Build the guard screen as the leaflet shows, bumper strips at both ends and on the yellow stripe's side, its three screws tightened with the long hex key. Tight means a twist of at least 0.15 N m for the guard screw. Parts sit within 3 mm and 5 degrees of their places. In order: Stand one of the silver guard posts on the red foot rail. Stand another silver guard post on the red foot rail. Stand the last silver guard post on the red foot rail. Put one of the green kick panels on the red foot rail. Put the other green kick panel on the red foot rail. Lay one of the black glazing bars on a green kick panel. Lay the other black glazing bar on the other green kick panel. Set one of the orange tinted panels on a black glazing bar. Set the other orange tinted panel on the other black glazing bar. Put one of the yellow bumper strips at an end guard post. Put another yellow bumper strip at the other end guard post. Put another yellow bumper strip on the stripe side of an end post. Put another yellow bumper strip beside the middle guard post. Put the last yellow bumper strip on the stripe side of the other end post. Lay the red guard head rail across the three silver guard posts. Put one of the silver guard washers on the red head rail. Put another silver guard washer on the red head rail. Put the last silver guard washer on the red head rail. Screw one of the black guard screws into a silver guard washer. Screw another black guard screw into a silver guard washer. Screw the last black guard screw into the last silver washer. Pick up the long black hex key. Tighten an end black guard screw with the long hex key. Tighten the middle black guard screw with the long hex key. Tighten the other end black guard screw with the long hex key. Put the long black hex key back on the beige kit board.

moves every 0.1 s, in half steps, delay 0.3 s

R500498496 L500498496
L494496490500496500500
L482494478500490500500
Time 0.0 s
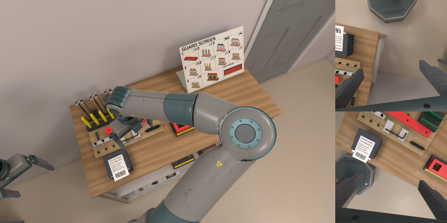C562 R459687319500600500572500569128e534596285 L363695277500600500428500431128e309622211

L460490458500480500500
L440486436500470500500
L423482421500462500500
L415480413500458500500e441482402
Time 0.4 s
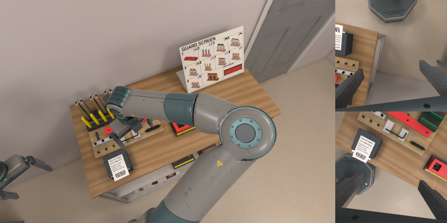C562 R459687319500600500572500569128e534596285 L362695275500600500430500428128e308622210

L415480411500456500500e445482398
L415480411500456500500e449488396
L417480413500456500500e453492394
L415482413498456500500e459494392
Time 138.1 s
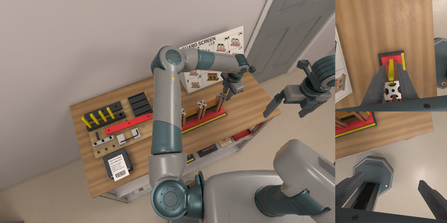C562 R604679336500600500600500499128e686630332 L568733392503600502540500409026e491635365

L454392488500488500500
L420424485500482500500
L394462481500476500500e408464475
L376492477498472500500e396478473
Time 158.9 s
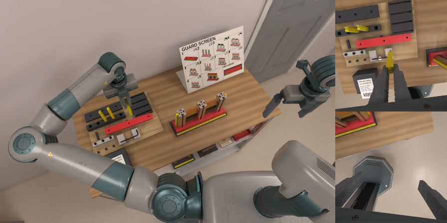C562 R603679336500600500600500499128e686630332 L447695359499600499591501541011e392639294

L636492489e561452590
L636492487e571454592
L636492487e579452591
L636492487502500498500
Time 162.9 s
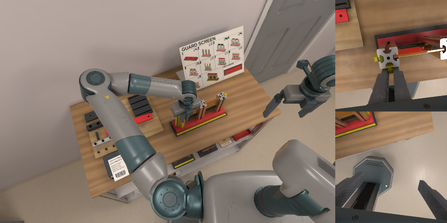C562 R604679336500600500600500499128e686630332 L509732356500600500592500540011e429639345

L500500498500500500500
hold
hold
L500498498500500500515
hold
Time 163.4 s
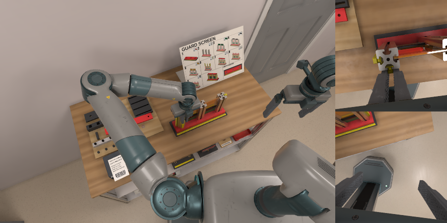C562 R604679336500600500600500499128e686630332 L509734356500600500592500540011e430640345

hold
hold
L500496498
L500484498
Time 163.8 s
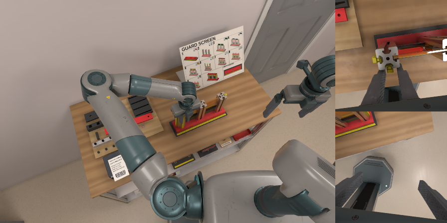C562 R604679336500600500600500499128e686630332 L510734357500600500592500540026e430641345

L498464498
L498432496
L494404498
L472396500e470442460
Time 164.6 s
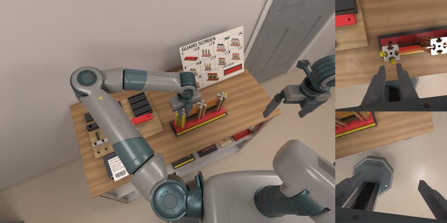C562 R604679336500600500600500499128e686630332 L507717357500600500592500540026e427632341

L374516511
L374520509
L376520509e435536414
L376520509e445536418
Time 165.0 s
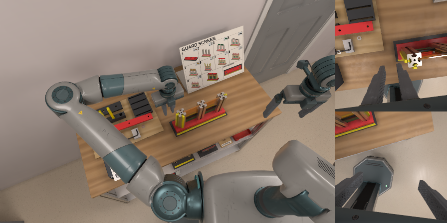C562 R604679336500600500600500499128e686630332 L487713359501600500592499540026e412632326

L376520511e453532422
L376520509e457532422
L376520511e466532430
L378518509e472528436
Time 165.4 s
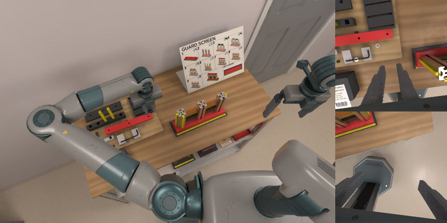C562 R603679336500600500600500499128e686630332 L464717361501600500592499540026e399639310

L378518509
L378518509502498502500
L378520511
L378520511
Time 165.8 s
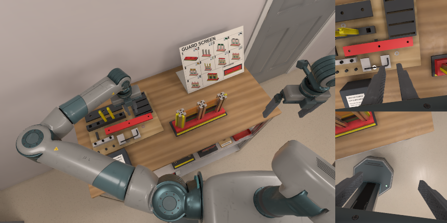C562 R603679336500600500600500499128e686630332 L442721363501600500592499540026e392645296

L378518511
L380518511
L388518509
L414516507
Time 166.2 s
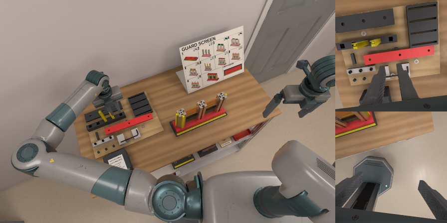C562 R603679336500600500600500499128e686630332 L419725366501600500591499541026e389650287

L444512504
L474506502
hold
L500498498
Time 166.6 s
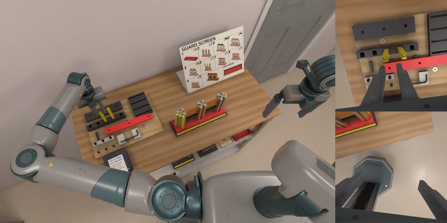C562 R603679336500600500600500499128e686630332 L400728367501600500591499541026e388653283

hold
L502498498
hold
hold
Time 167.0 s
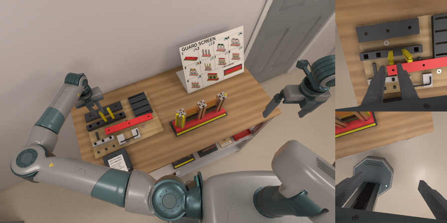C562 R603679336500600500600500499128e686630332 L398729368500600500591500541026e388653283

L504496500
L506496500
hold
L504496498
Le502492504
hold
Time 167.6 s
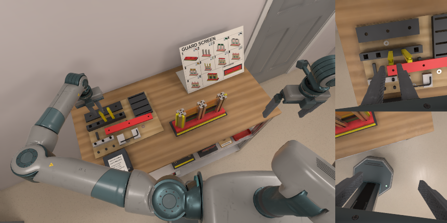C562 R603679336500600500600500499128e686630332 L398729368500600500591500541026e388653283

hold
L502514498
L502530498
L502548496
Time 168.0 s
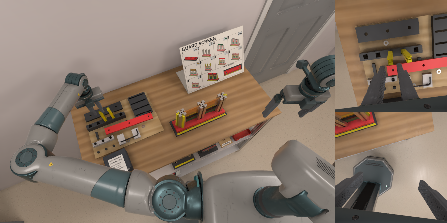C562 R603679336500600500600500499128e686630332 L398729368500600500591500541026e388652283

L502554496
L502544498
L502526498500500500500
L502510498
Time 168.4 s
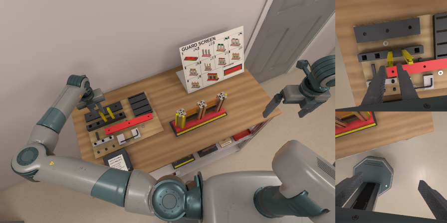C562 R603679336500600500600500499128e686630332 L398734368500600500591500541026e388653284

hold
hold
L502496498500500500474
hold
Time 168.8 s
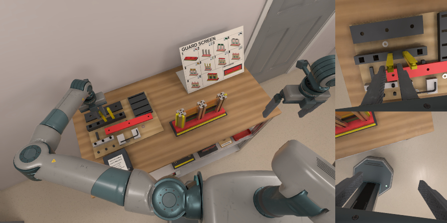C562 R603679336500600500600500499128e686630332 L398741368500600500591500541026e388654285

hold
hold
L502494498
L502482498
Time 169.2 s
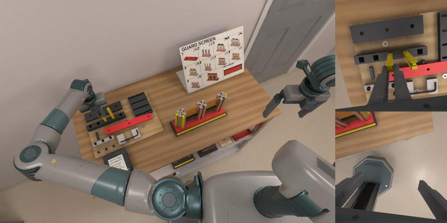C562 R603679336500600500600500499128e686630332 L398741368500600500591500541011e388654285

L502462498
L502428498
L502398498
L504378498
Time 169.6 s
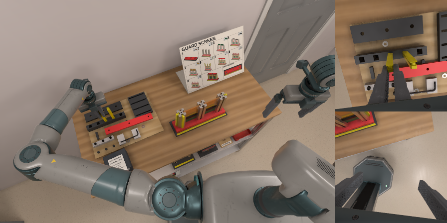C562 R603679336500600500600500499128e686630332 L398739368500600500591500541011e388654285

L504372496e502474502
L508370498e504468508
L518372498e506466514
L548390498e508466520
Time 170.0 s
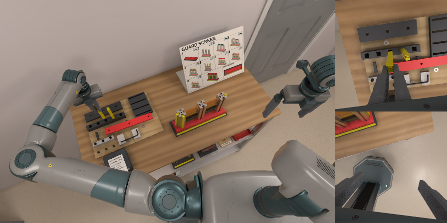C562 R603679336500600500600500499128e686630332 L398721368500600500591499541011e388652283

L580414497
L608446497
L624470497
L630484495
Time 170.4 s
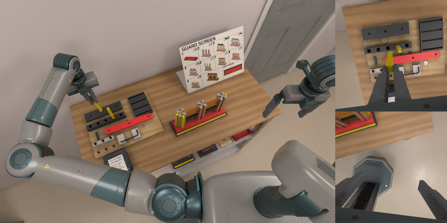C562 R603679336500600500600500499128e686630332 L403700368500600501591500541011e388647284

L632490495e520470550
L632492495e522468552
L632492497e528464560
L634492497e532464566
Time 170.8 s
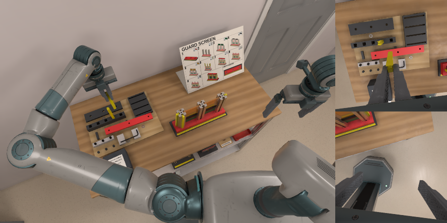C562 R603679336500600500600500499128e686630332 L425695368499600500591501541011e390642290

L634490497e538460570
L634490497
L632492495
L632492495
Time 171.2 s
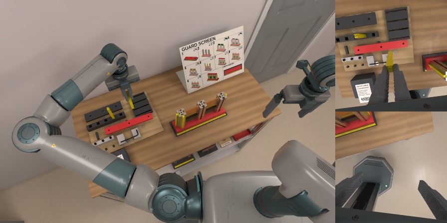C562 R603679336500600500600500499128e686630332 L448693367499600500591501541011e395636300

L632492497e565460582
L632492497e573456582
L632492497
L632490495
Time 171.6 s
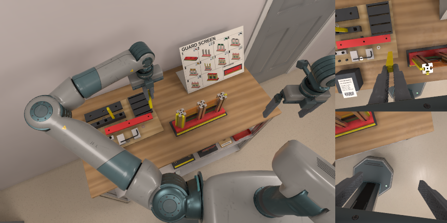C562 R603679336500600500600500499128e686630332 L472692367499600500591501541011e404629313

L630490497
L630490497
L630492497e602464569
L630492495
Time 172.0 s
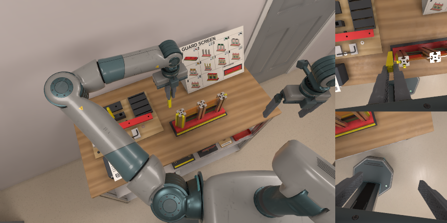C562 R604679336500600500600500499128e686630332 L496691367499600500591501541011e418621328

L628492495
L624502495
L612514497
L576526497
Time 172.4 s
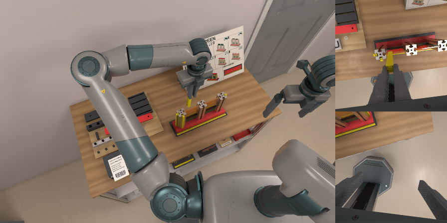C562 R604679336500600500600500499128e686630332 L519689366500600500591501541011e436614340

L538532498
L510526496
hold
hold
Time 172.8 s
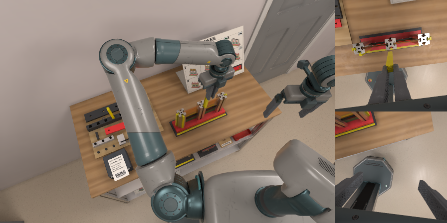C562 R604679336500600500600500499128e686630332 L538692366499600500591501541011e454612350

hold
hold
hold
hold
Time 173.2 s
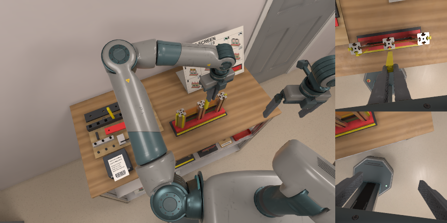C562 R604679336500600500600500499128e686630332 L538695366500600500591500541011e455614351

L496498498
L494500496
hold
hold
hold
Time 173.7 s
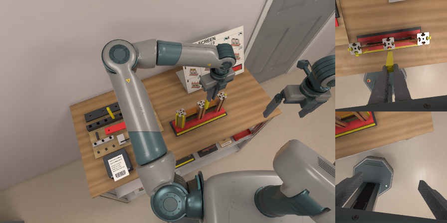C562 R604679336500600500600500499128e686630332 L538695366500600500591500541011e455614351

L494500506504502500500
L492504512506502502500
L492508512
L496512504
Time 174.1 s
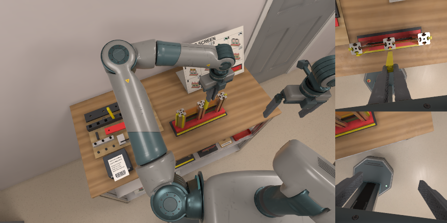C562 R604679336500600500600500499128e686630332 L538695366500600500591500541011e455614351

L498514500502500500500
L498514498
hold
hold
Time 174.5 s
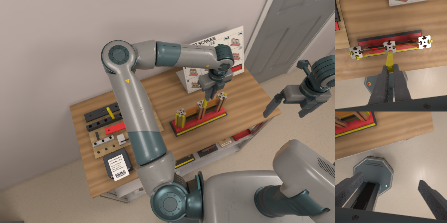C562 R604679336500600500600500499128e686630332 L537697368499600502592500540011e455615351

hold
hold
L500512498
L498530498
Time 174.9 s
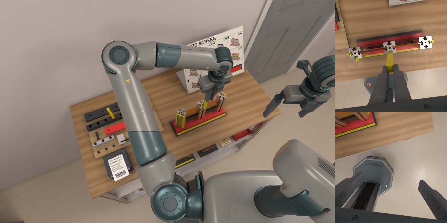C562 R604679336500600500600500499128e686630332 L537699368499600503592499540011e455616351

L498560498e506532516
L498582498e508542520
L498600498e510554524
L498604498
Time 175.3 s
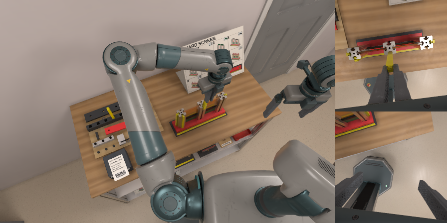C562 R604679336500600500600500499128e686630332 L537702368499600503592499540011e455617352

L498602498
L498594498
L498570498
L498546498
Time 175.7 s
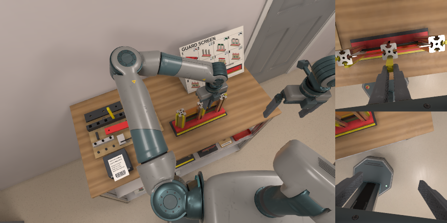C562 R604679336500600500600500499128e686630332 L537720368499600502592500540011e456626356

L498526498
L498516498
L498508498
hold
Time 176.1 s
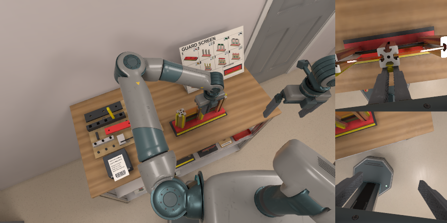C562 R604679336500600500600500499128e686630332 L537732368499600502592500540011e458635359

hold
L498500498500500500515
hold
hold
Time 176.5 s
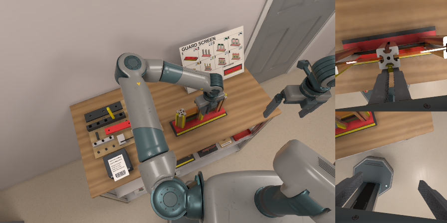C562 R604679336500600500600500499128e686630332 L537734368500600502592499540011e458636359

hold
L500496498
L500482498
L498462498e500476494
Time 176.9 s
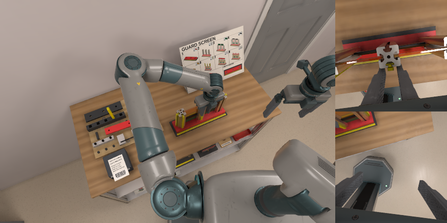C562 R604679336500600500600500499128e686630332 L537734368499600502592500540026e458637359

L494430498e492456486
L484404498e478440476
L456404498
L424420499
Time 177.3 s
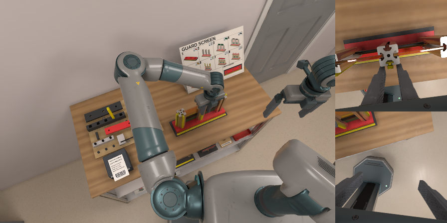C562 R604679336500600500600500499128e686630332 L537730368499600502592500540026e458635359

L392456501
L376486501
L368506503e390520437
L370512501e396522433
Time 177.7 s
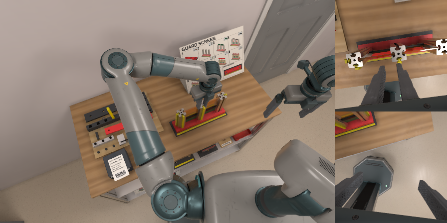C562 R604679336500600500600500499128e686630332 L528715368500600503592499540026e450625353

L372512501e402524429
L372512501e405528425
L370512501e413530423
L370512501
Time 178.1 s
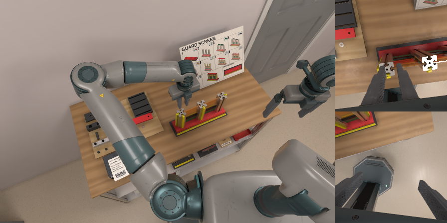C562 R603679336500600500600500499128e686630332 L505715369500600503592499540026e429627341

L372512501498500500500
L372512503
L372512503e441532422
L372512501e449526424
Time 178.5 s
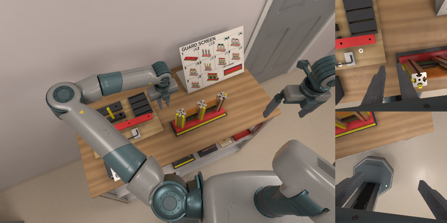C562 R604679336500600500600500499128e686630332 L481718370500600502592499540026e412633326

L372512501
L372510501
L372512501
L372512501
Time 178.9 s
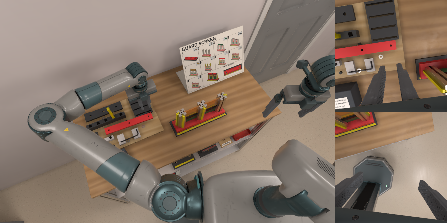C562 R603679336500600500600500499128e686630332 L458720371501600501592499540026e400639311

L372512503498498502500
L374512503e484516458
L376512503e488512466
L386516501e490514472
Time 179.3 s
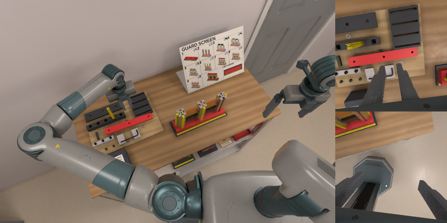C562 R603679336500600500600500499128e686630332 L434723371501600501592499540026e393645298

L418522501e496508488
L454530498e498510496
L484520500e502502506
Le502500508
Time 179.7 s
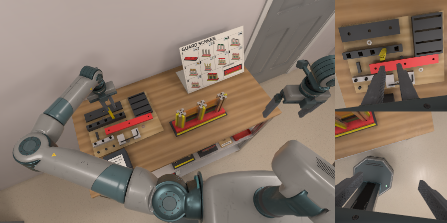C562 R603679336500600500600500499128e686630332 L412726372501600500591499541026e390648291

hold
hold
hold
hold
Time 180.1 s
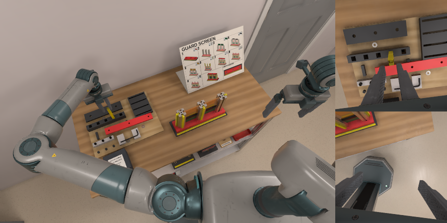C562 R603679336500600500600500499128e686630332 L408729373500600500591500541026e390649290

L502498498
L504498498
L506498498
hold
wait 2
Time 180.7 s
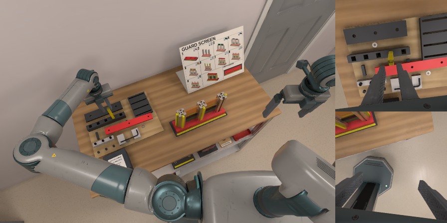C562 R603679336500600500600500499128e686630332 L408730372500600500591500541026e390649290

L504512498
L504528498
L502546498
L502552498
L502544498
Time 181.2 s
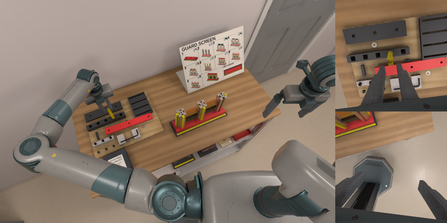C562 R603679336500600500600500499128e686630332 L409730373500600500591500541026e390649290

L502526498
L502510498
hold
hold
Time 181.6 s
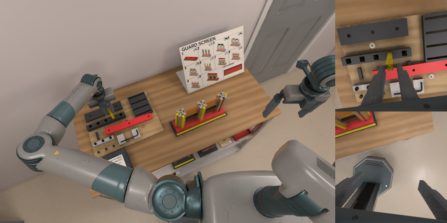C562 R603679336500600500600500499128e686630332 L409739373500600500591500541026e390651292

L502498498500500500474
hold
hold
hold
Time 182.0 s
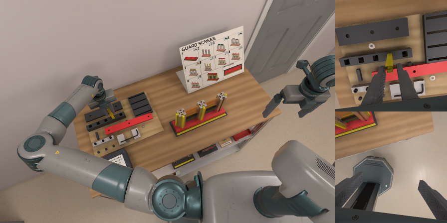C562 R603679336500600500600500499128e686630332 L409741373500600500591500541026e390651292

L502494498
L502482498
L502462498
L502428496
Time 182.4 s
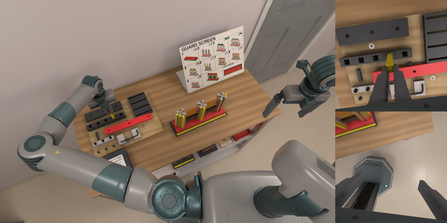C562 R603679336500600500600500499128e686630332 L409741373500600500591500541011e390651292

L502400498
L504380498
L508374498e504464502
L528378498
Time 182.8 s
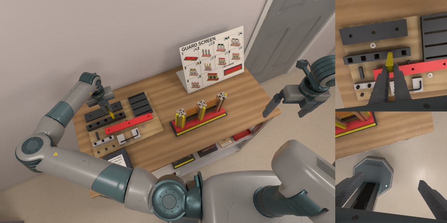C562 R603679336500600500600500499128e686630332 L409733373500600501591500541011e390651291

L554390500
L586420501
L608450503
L624472503
